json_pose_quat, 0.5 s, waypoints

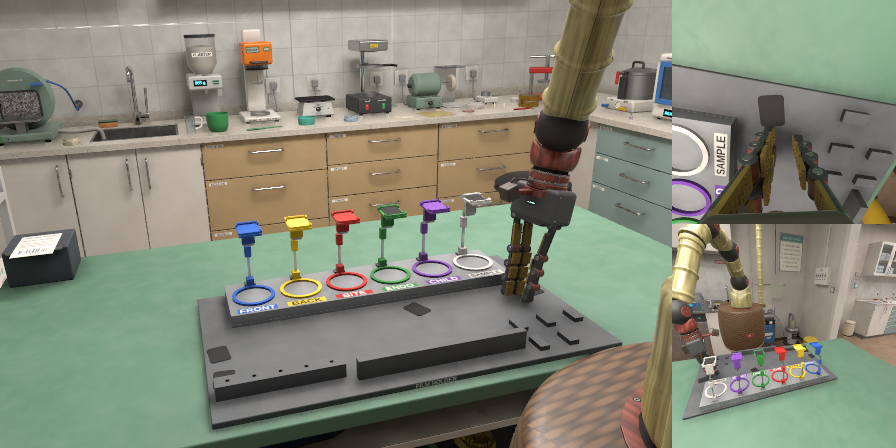R 548 -292 34, 0 22 -98, -100 -2 0, 22. Base. Camera -114 394 483, 84 -42 -34, -46 -89 -3
{"arm": {"position": [0.548, -0.292, 0.034], "rotation": [0.076, -0.710, 0.696, 0.077], "gripper": 0.022}, "base": [0.000, 0.000, 0.000]}

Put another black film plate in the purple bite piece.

{"arm": {"position": [0.544, -0.300, 0.032], "rotation": [0.072, -0.709, 0.697, 0.079]}, "base": [0.000, 0.001, -0.001]}
